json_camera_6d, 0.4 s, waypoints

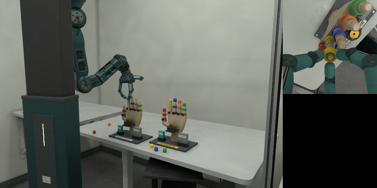R -89 21 1444, 0 99 13, -55 11 -83, 18, tips 0 -19 152, 18 10 152, -10 6 149. Base. Camera 459, 0 -99 -14
{"arm": {"position": [-0.089, 0.021, 1.444], "rotation": [0.836, 0.070, -0.545, -0.549, 0.114, -0.828], "gripper": 0.018, "thumb": [0.000, -0.019, 0.152], "index": [0.018, 0.010, 0.152], "middle": [-0.010, 0.006, 0.149]}, "base": [0.000, 0.000, 0.000]}

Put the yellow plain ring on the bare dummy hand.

{"arm": {"position": [-0.089, 0.032, 1.445], "rotation": [0.836, 0.070, -0.544, -0.549, 0.114, -0.828], "gripper": 0.003, "thumb": [0.000, -0.014, 0.150], "index": [0.012, 0.006, 0.149], "middle": [-0.010, 0.005, 0.149]}, "base": [0.000, 0.000, 0.001]}
